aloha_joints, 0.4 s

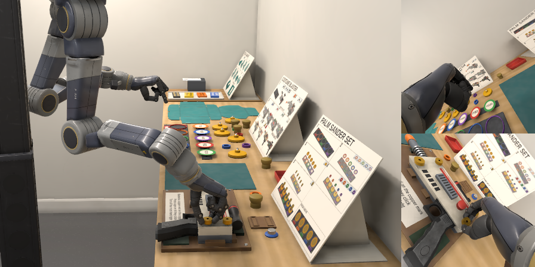R joints 69 0 -12 91 35 -77 -71, 344 -411 63, 0 0 -100, 98 18 0, 16, tips 15 32 124, 24 63 125, 6 63 124, -10 42 56, -22 42 51. L joints 21 -21 20 112 80 -56 -78, 408 276 220, 62 -16 -76, -74 20 -65, 0, tips 21 -44 80, 17 -48 124, 6 -44 74, -10 -40 66, -22 -39 59. Torso joints 796. Base. Camera -38 -1517 614, 30 91 -27, 95 -31 1
[0.362, -0.362, 0.355, 1.963, 1.390, -0.982, -1.360, 0.00, 0.021, -0.044, 0.080, 0.017, -0.048, 0.124, 0.006, -0.044, 0.074, -0.010, -0.040, 0.066, -0.022, -0.039, 0.059, 1.197, 0.007, -0.209, 1.586, 0.604, -1.351, -1.236, 0.17, 0.015, 0.032, 0.124, 0.024, 0.063, 0.125, 0.006, 0.063, 0.124, -0.010, 0.042, 0.056, -0.022, 0.042, 0.051, 0.796, 0.000, 0.000, 0.000]

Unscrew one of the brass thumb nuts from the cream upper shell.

[0.362, -0.361, 0.356, 1.961, 1.391, -0.983, -1.362, 0.00, 0.021, -0.044, 0.081, 0.017, -0.048, 0.125, 0.006, -0.044, 0.075, -0.010, -0.040, 0.066, -0.022, -0.039, 0.060, 1.181, 0.367, -0.362, 1.208, 0.731, -1.803, -1.930, 0.01, 0.015, 0.041, 0.122, 0.023, 0.058, 0.124, 0.006, 0.059, 0.123, -0.010, 0.043, 0.055, -0.021, 0.041, 0.052, 0.796, 0.000, 0.000, 0.000]
